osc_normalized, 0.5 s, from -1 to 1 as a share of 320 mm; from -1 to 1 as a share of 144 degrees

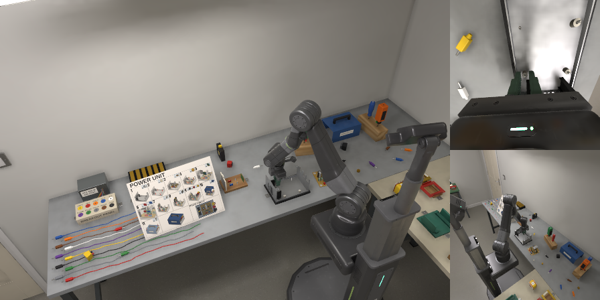R 445 173 28, 0 0 -100, -100 0 0, 17. Base. Camera -722 775 1470, 71 -20 -67, -34 -94 -8

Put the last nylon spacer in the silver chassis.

[0.000, 0.000, 0.075, -0.001, 0.001, 0.000, 0.70, 0.000, 0.000, 0.000]
